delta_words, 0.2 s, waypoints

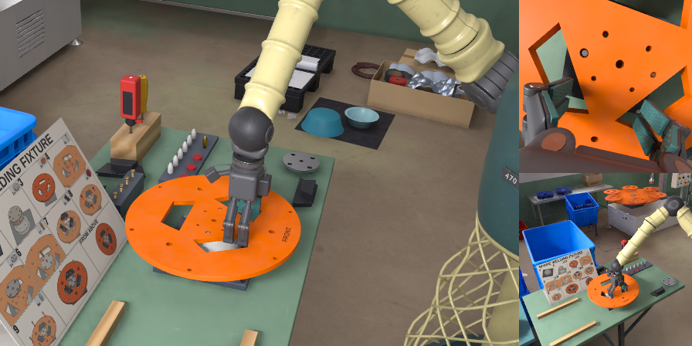R 34 824 1162, 0 100 0, 21 0 98, 104. Base. Camera 911, 4 51 86, 100 -9 0

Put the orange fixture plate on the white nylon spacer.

R left 1 up 6 away 1 tipaway 0 B500500500
